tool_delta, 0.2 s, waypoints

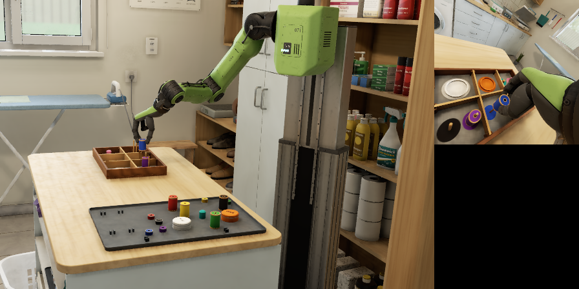R -257 470 1942, -5 100 -1, -91 -4 42, 19, tips 16 27 125, 24 63 126, 6 60 125, -10 43 56. Base. Camera 574, 1 24 97, 100 -5 0

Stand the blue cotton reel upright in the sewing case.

R500499520500500488485t502510498i499491497m500498500r500500500 B500500500
